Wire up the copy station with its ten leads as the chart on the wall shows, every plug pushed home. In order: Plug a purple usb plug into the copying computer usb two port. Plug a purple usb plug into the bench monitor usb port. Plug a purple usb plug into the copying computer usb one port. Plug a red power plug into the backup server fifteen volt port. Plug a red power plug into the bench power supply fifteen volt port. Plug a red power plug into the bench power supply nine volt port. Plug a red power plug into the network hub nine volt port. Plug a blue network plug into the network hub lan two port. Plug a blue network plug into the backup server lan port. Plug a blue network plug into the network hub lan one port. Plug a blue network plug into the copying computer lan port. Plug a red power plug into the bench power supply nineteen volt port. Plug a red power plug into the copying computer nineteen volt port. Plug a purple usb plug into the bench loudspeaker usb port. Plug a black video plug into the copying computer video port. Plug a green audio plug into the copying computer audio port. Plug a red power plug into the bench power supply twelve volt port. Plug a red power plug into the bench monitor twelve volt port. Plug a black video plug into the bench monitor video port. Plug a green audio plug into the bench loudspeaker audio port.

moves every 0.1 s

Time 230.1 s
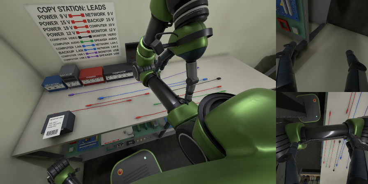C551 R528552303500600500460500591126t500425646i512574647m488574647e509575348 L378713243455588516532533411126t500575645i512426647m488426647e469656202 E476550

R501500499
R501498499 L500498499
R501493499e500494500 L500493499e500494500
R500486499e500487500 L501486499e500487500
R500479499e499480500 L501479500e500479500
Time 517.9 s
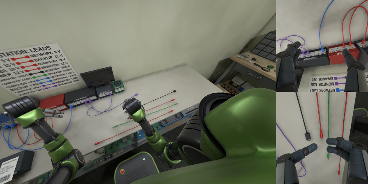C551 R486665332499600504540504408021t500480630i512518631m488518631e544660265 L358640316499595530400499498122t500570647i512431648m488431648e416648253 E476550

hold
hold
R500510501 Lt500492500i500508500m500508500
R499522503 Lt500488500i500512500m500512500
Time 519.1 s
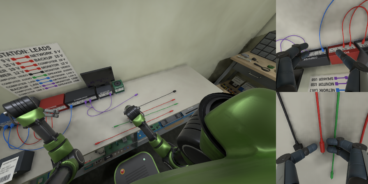C551 R485688334498600503541504409021t500480630i512518631m488518631e551660258 L358640316499595530400499498071t500546644i512456645m488459643e416648253 E476550

Lt500487485i500513486m500512487
Lt500488488i500512489m500511491
Lt500489493i500511494m500510497
Lt500489497i500510498m500511499
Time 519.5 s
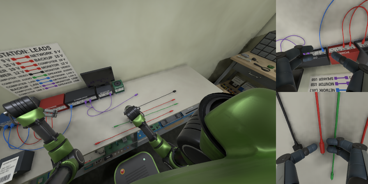C551 R485689334498600504541504409021t500480630i512518631m488518631e552660257 L358640316499595530400499498039t500530630i512472631m488474631e416648253 E476550

Lt500489499i500506499m500505500
Lt500494500i500506500m500505500
Lt500495500i500505500m500503500
Rm500501500 Lt500495497i500505498m500506498
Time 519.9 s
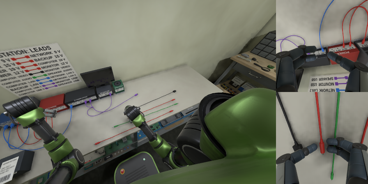C551 R485689334498600504541504409021t500480630i512518631m488518631e552660257 L358640316499595530400499498024t500521630i512480631m488480631e416648253 E476550

Rt500505500i500495500m500495500 Lt500498499i500501499m500501499
Lt500499500i500501500m500501500
Rt500505500i500495500
Rt500505500i500495500m500495500 Lt500501501
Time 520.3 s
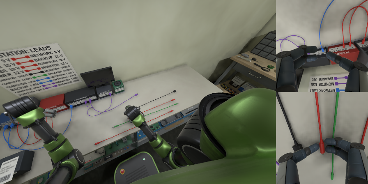C551 R485689334498600504541504409012t500485629i512514631m488514631e552660257 L358640316499595530400499498021t500519629i512481630m488482630e416648253 E476550

Rt500505500i500495500m500495500
Ri500495500m500495500
Rt500499500i500495500m500500499
Rt500502499i500498499m500498499
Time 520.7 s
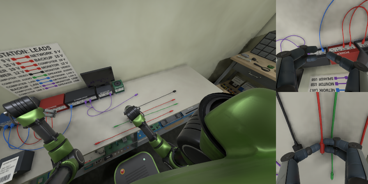C551 R485689334498600503541504409007t500487629i512511631m488512631e552660258 L358640316499595530400499498021t500520629i512481631m488482630e416648253 E476550

Rt500504498i500497498m500496498
Rt500506497i500496497
Ri500496498
hold
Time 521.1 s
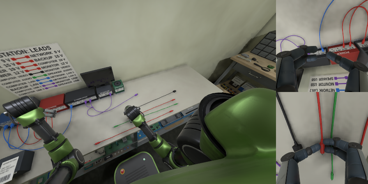C551 R485689334498600503541504409006t500488629i512511630m488512630e552660257 L358640316499595530400499498021t500520629i512481631m488482630e416648253 E476550

hold
R499492500499501502500 L510499507500503500500
R497482501497503504500 L520499516500506500500
R493467504495506507500 L534499526500509500500
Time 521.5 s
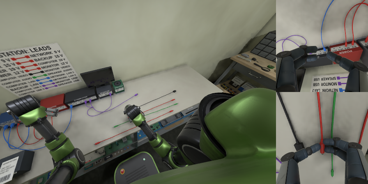C551 R484686334496600502539503408006t500489629i512511630m488512631e551660258 L362640319500595530400499502021t500520629i512481631m488482630e417648254 E476550

R491455507493509510500 L543499532500511500500
R490449510493510512500 L551499534500513500500
R490448511494511513500 L554499534500514499500
R492456510495509511500 L551499530500513499500
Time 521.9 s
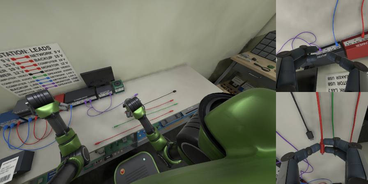C551 R480670337482598496528501404006t500489629i512511631m488512631e544660265 L377640330504596529401499516021t500520629i512481631m488482630e422648257 E476550

R494467507497507509500 L545499525500511499500
R497480504498504505500 L534499517500509500500
L525499511501507500500
L515499506
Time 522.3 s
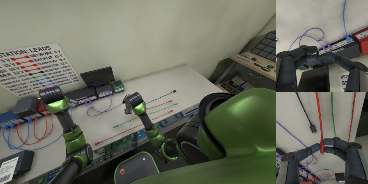C551 R479664338476597494524500403006t500489629i512511631m488512631e541660269 L388640336507596529403499525021t500520629i512481631m488482630e426648260 E476550

hold
R500499500
hold
hold
